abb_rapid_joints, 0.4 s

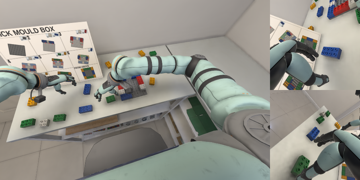R joints 68 37 -65 113 93 -69 13, 373 38 75, -1 -1 -100, -2 100 -1, 81, tips 12 -8 104, 20 86 105, 5 87 106. L joints 41 72 -39 119 88 -63 24, 464 221 87, 0 0 -100, -70 71 0, 46, tips 13 -10 104, 20 -69 105, 6 -69 106. Torso joints 224. Base. Head -15 53. Camera 139 -19 530, 46 -16 -87, -26 -96 4
T_ROB_R: MoveAbsJ [68.3,37.4,-65.0,113.4,92.9,-69.1,12.7], vmax, fine, tool0;
T_ROB_R: g_MoveTo 80.6;
T_ROB_R: Set_thumb [12.4,-7.9,104.0];
T_ROB_R: Set_index [20.2,86.4,105.3];
T_ROB_R: Set_middle [5.0,86.6,105.6];
T_ROB_L: MoveAbsJ [41.5,72.4,-38.8,119.2,88.1,-62.5,23.8], vmax, fine, tool0;
T_ROB_L: g_MoveTo 46.4;
T_ROB_L: Set_thumb [12.6,-10.0,104.2];
T_ROB_L: Set_index [19.7,-69.0,105.3];
T_ROB_L: Set_middle [5.5,-68.9,105.5];
Set_torso [224.0];
Set_base [0.0,0.0,0.0];
Set_head [-15.5,52.6];

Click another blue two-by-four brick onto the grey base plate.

T_ROB_R: MoveAbsJ [74.0,21.6,-68.4,103.0,85.3,-69.3,22.5], vmax, fine, tool0;
T_ROB_R: Set_thumb [12.6,-7.3,104.1];
T_ROB_R: Set_index [20.1,86.3,105.4];
T_ROB_R: Set_middle [5.0,86.5,105.7];
T_ROB_L: MoveAbsJ [41.5,72.4,-38.7,119.3,88.0,-62.5,23.8], vmax, fine, tool0;
T_ROB_L: g_MoveTo 46.8;
T_ROB_L: Set_thumb [12.2,-9.4,104.2];
T_ROB_L: Set_index [19.7,-68.8,105.3];
T_ROB_L: Set_middle [5.5,-68.9,105.1];
